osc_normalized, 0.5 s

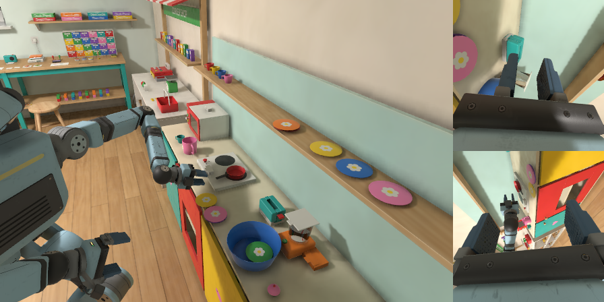R 441 58 212, 39 82 -42, -18 -38 -91, 94. L 464 539 168, 68 66 -33, 23 23 94, 30. Camera 932 -342 872, -33 80 -50, 92 38 1

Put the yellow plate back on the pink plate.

[0.000, 0.000, 0.000, 0.000, 0.000, 0.000, -1.00, -0.275, 0.059, -0.583, -0.045, 0.042, 0.010, 0.36]
